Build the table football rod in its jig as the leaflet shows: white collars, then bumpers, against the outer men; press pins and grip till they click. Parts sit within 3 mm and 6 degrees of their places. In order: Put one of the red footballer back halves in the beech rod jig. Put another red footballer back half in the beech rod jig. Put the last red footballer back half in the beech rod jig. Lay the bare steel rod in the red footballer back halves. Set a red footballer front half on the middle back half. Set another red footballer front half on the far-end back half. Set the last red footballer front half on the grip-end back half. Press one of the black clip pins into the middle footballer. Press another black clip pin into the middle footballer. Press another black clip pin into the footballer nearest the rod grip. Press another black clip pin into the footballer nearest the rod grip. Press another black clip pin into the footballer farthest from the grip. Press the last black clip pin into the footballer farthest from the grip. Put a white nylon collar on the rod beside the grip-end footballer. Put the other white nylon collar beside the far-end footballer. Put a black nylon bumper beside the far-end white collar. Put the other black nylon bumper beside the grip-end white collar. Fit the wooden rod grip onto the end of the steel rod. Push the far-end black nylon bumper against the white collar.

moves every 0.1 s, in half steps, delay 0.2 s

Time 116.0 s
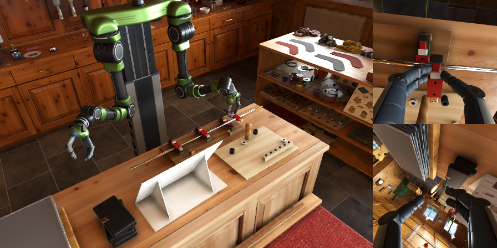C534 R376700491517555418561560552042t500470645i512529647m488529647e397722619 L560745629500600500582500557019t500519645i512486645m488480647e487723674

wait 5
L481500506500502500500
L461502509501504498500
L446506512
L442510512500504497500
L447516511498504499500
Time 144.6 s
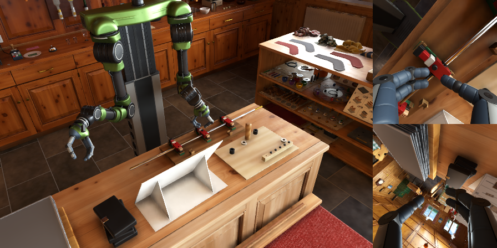C534 R376700491517555418561560552042t500470645i512529647m488529647e397722619 L511747599500600500596500474019t500519629i512482631m488482630e486722684

L548494476497498500500
L574498460496496499500
L603502445494496498500
L627506432494498495500
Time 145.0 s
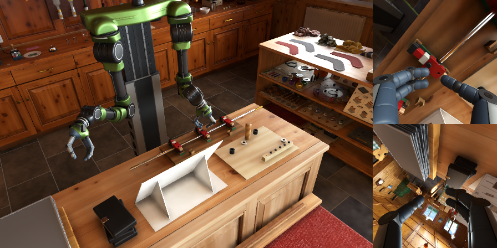C534 R376700491517555418561560552042t500470645i512529647m488529647e397722619 L516746597500600499597500474020t500519629i512482631m488482630e485722682

L643506424494502495500
L650508422495504494500
L651508420495506494500
L653510421495508494500
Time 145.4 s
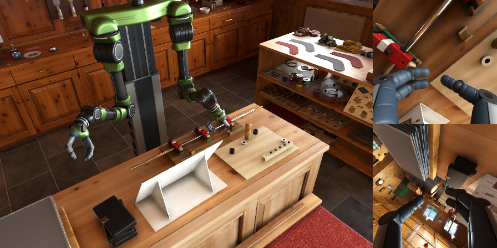C534 R376700491517555418561560552042t500470645i512529647m488529647e397722619 L536748586501600496597498475020t500519629i512482631m488482630e488722669

L653510421495510494500
L653512421498512493500
L651514420499514494500
L651516420502514497500
